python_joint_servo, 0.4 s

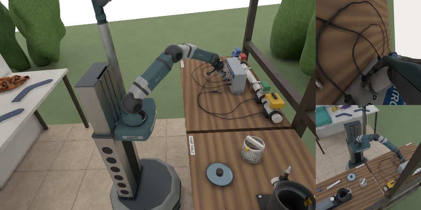R joints -43 53 67 21 -65, 616 493 56, 60 -19 -78, -3 97 -26, 2, tips 17 35 123, 17 58 125, 6 45 63. Torso joints 547. Base. Camera 367 -790 839, -17 77 -61, 99 13 -11
arm.servo_j([-0.757, 0.922, 1.177, 0.361, -1.141])
arm.gripper.move(0.002)
arm.move_thumb(0.017, 0.035, 0.123)
arm.move_index(0.017, 0.058, 0.125)
arm.move_middle(0.006, 0.045, 0.063)
torso.move(0.547)
base.move(0.000, 0.000, 0.000)

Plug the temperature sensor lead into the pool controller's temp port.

arm.servo_j([-0.761, 0.911, 1.200, 0.340, -1.134])
arm.gripper.move(0.000)
arm.move_thumb(0.018, 0.059, 0.113)
arm.move_index(0.021, 0.032, 0.113)
base.move(0.000, 0.000, -0.001)
